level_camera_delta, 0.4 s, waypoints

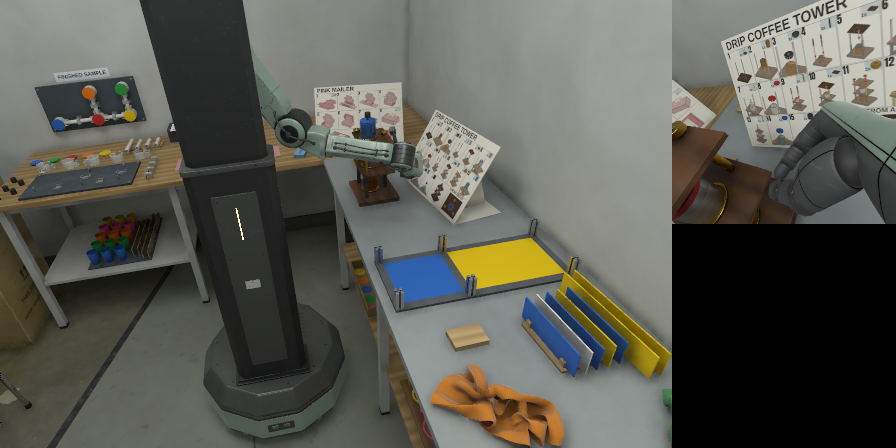R 164 720 1462, -46 56 69, 89 26 38, 0, tips 19 45 149, 22 68 150, 8 53 90, -13 48 80. Base. Camera 885, -4 54 84, 100 7 0

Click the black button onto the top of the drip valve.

R499506500500500500500t500500500i500500500m500500500r500500500 B500500500
